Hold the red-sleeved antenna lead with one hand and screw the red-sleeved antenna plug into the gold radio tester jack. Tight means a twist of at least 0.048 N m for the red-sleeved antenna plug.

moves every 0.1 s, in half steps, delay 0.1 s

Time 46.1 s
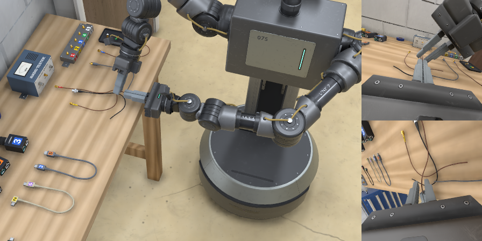C553 R452825531469583455524553581015e454748617 L458825530403500526526500597001e587824496

hold
hold
R501498498500500500493
hold
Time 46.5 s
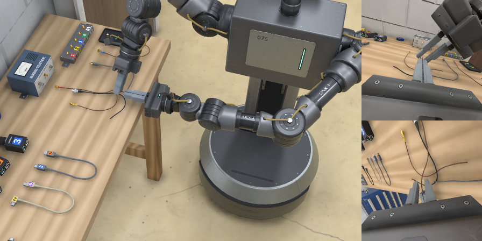C553 R452825531469583454524553581015e454749617 L458825530403501526526500597001e587824496

hold
hold
R502500501500500500497
hold
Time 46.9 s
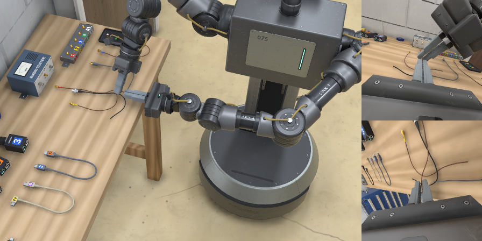C553 R452825531469583454524553581002e454749617 L458825530403501526526500597001e587824496

R500500500500500500497
R500500500
hold
hold
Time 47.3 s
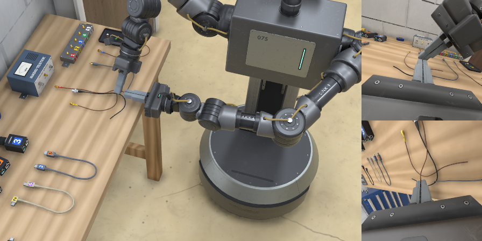C553 R452825531469583454524553581001e454749617 L458825530403501526526500597001e587824496

L500498500500500500512
hold
hold
hold
hold
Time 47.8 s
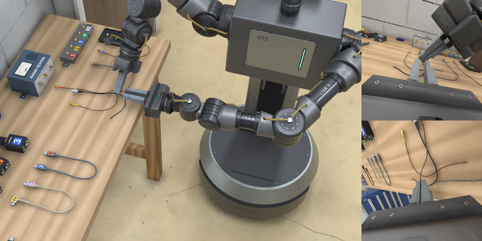C553 R452825531469583454524553581001e454749617 L458825530403501526526500597013e587824496

L506500500
L508500499
hold
L503500500
hold
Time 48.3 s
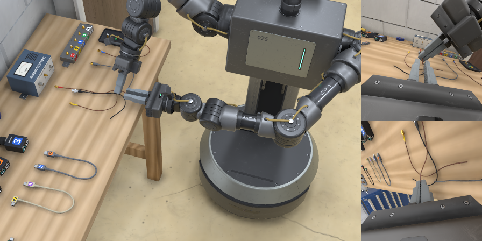C553 R452825531469583454524553581001e454749617 L459825530403501526526500597013e588824496

hold
L502500501500500500497
hold
hold
L500500500500500500496
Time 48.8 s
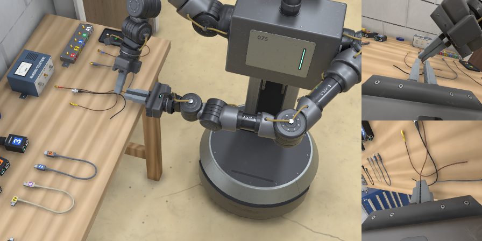C553 R452825531469583454524553581001e454749617 L459825530403501526526500597009e588825495

hold
L500500500500500500497
hold
hold
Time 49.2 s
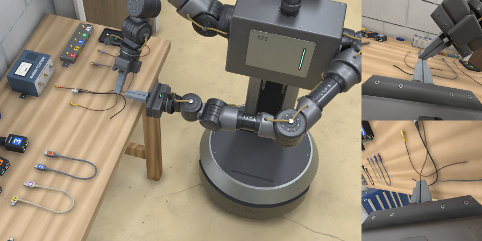C553 R452825531469583454524553581001e454749617 L459825530403501526526500597000e588825495

hold
hold
R497500500
R496498502
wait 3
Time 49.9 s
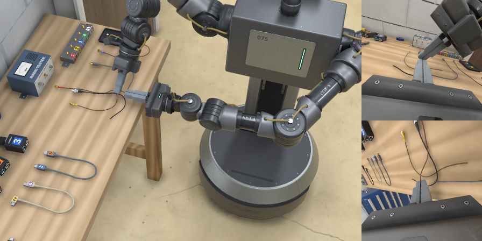C553 R452825531469583454524553581001e454749618 L459825530403501526526500597000e587824496

R500500500502500501519
hold
hold
hold
hold
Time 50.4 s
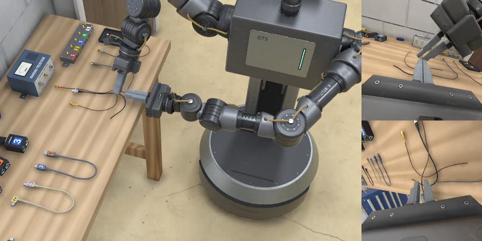C553 R452825531469583455524553581018e454749617 L459825530403501526526500597000e588825496

hold
R499496502
R498482514504498498500
R491470526511498496500
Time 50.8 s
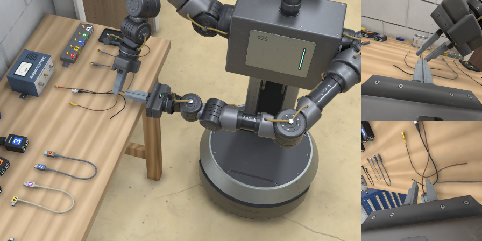C553 R452825531469584455524553582020e454749617 L459825530403501526526500597000e588825495

R461476527516498493500 L502498501
R427494521523498491500
R405510516525496490500
R403516515523496491500
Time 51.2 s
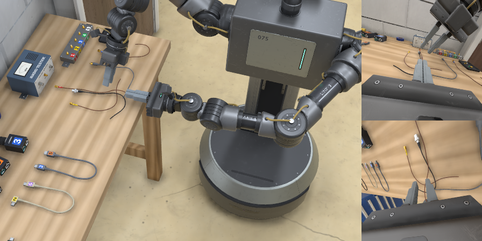C553 R441821536474590466525540588020e455749621 L460825530403501526526500597000e588825495

R405514516523496491500
R405512516525496492500
R403512515525496492500
R406516515524498494500
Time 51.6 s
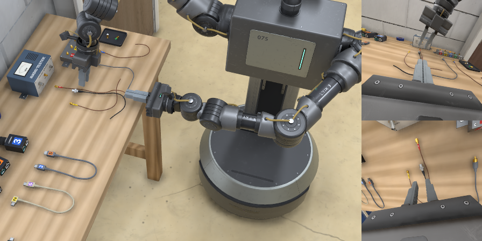C553 R422824540482597481524523594020e453749613 L459825530403501526526500597000e588824495

R415518514521498494500
R430522514518498494500
R443524514517498496500
R457526513513498498500
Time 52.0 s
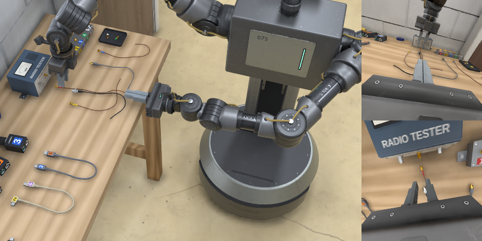C553 R405828543488599495523507597020e452749597 L459825530403501526526500597000e588824495

R470522511510498498500
R479516509507498498500
R489508504
hold
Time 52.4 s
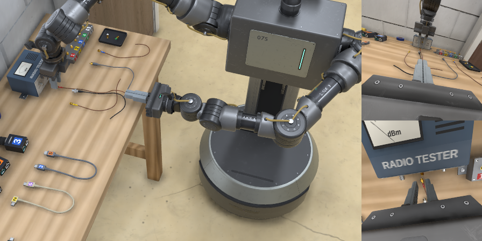C553 R399833545490600502521500598020e451751588 L459825530403501526526500597000e588824495

hold
hold
hold
R502502501502496501500
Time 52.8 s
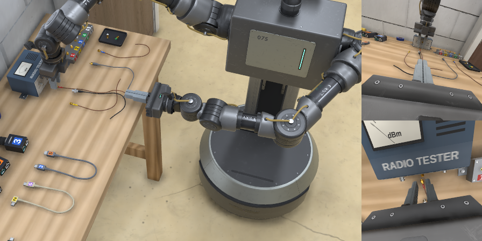C553 R399833545490599502521500598020e451751588 L459825530403501526526500597000e588824495

R502506501502488501500
R502510501500488500500
R502512501
R502510501500498500500
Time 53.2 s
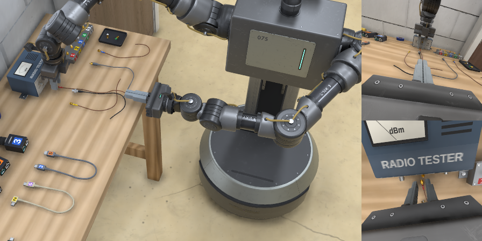C553 R399834545490599502515500599020e451751588 L459825530403501526526500597000e588824495

R500506500
R500504500
R500506500
R502506501
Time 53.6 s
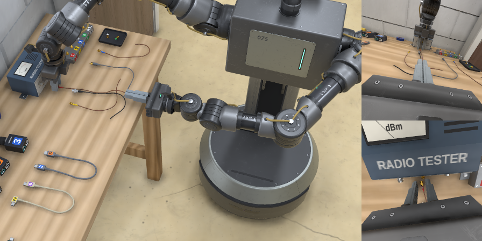C553 R399836545490599502515500599020e450752589 L459825530403501526526500597000e588824495

R500506500
R500500500
hold
hold
hold
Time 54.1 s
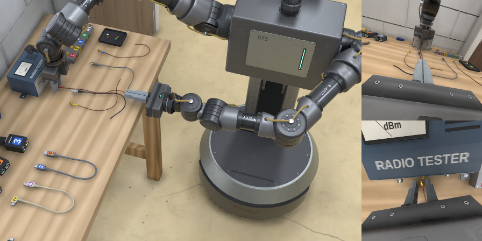C553 R399836545490599502515500599020e450753589 L459825530403501526526500597000e588825495

hold
hold
R500500500500500500491
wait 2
R500500500500500500495
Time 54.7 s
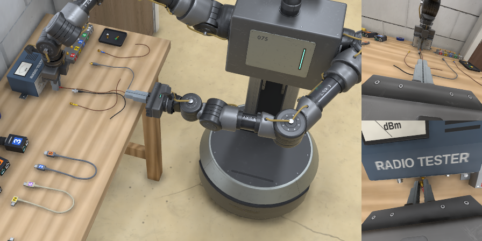C553 R399836545490599502515500599011e450753589 L459825530403501526526500597000e588824495

hold
hold
R502496501
R500482503500506500497 L499500502
R500468506500510500497 L496498502
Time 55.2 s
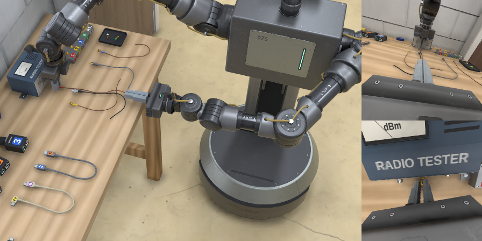C553 R399836545490599502515500599009e450753589 L459825530403501526526500597000e588824495

R499458507500514500497
R495456509500514500497 L499498502
R486466507500512500497 L499500502
R485482505500510500497 L498500499
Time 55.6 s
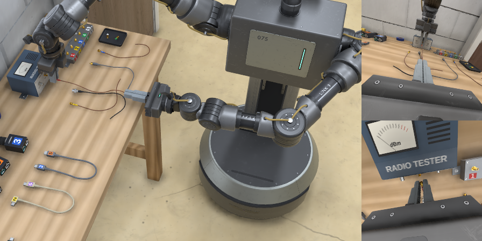C553 R398827547490599502525500597009e452749588 L459825530403501526526500597000e587824496

R489494504500506500497 Le500510503
R496498502502502501497
R500498500502500501497
R502498501500500500497
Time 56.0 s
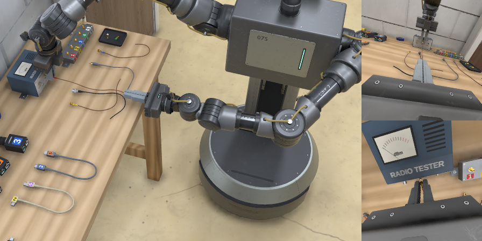C553 R396826548490599503528500596009e453749586 L458825530403501526526500597000e587826496

R500500500500500500497
R500500500500500500497
R500500500500500500497
R501498498500500500497
R502498501500500500497
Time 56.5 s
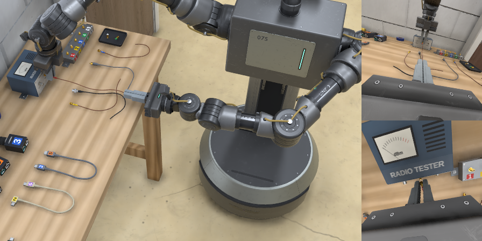C553 R396826548490599503528500596009e453749586 L458825530403501526526500597000e587826496

R500498500500500500497
R499500502500500500497
R496500502500500500497
R493500502500500500497
R493500502500500500497
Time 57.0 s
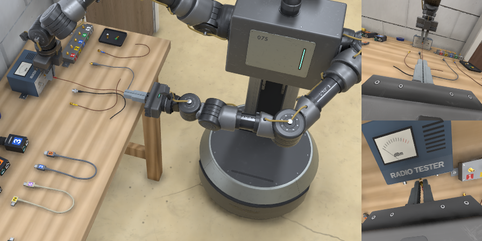C553 R395826548490599503528500596009e453749585 L458825530403501526526500597000e587826496

R496500502
R499498502499500502497
R499498502499500502497
R497498500500500500497
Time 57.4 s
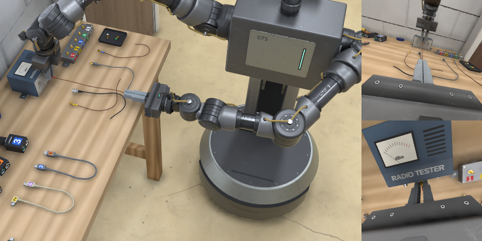C553 R394826548490599503528500596009e452750585 L458825530403501526526500597000e587826496

R497500500500500500497
R497500500 L500500500
R499500502
R496500502
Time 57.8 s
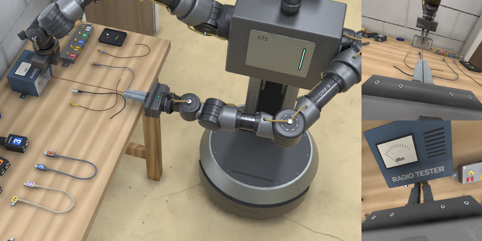C553 R394826548490599503528500596009e452750585 L458825530403501526526500597000e587826497

hold
R500500500500500500500 L500500500
R500500500500500500497
R500500500500500500497
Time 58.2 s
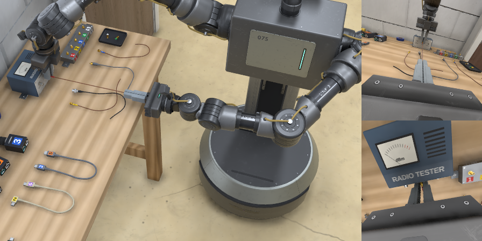C553 R394826548490599503528500596009e452750585 L458825530403501526526500597000e587826497

hold
hold
R500500500500500500497
R500500500499500502497
R499500502490500505497
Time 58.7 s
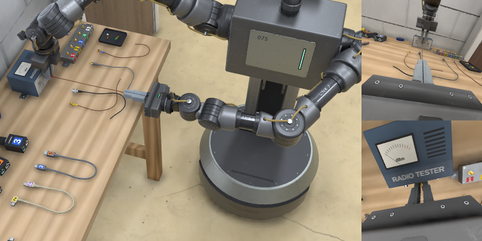C553 R394826548490599503528500596009e452750585 L458825530403501526526500597000e587826497

R499500502478500507497
R496500502469500508500
R497500503467500508500
R496500502467500508500 L500500500
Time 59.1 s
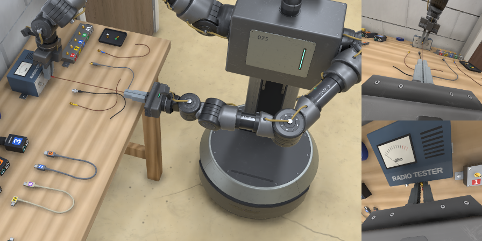C553 R393826548485598486527518595009e450751599 L458825530403501526526500597000e587826497

R497500500468500510500
R496500502468500510500
R496500502467500511500
R499500502467502511500
